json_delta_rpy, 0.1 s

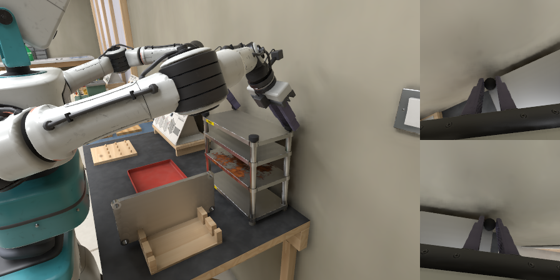R 723 -130 322, 61 3 -79, 5 -100 0, 29. L 713 171 322, 55 -15 -82, -26 -97 1, 27. Base. Camera 192 -678 582, 39 84 -38, 89 -44 -5

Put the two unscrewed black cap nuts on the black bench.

{"right": {"position": {"x": 0.1, "y": 0.5, "z": 0.0}, "rotation": {"roll": 0.1, "pitch": 0.2, "yaw": 6.9}, "grip": 0.00}, "left": {"position": {"x": -0.2, "y": 0.0, "z": 0.1}, "rotation": {"roll": 0.1, "pitch": 0.2, "yaw": 6.6}, "grip": 0.00}}
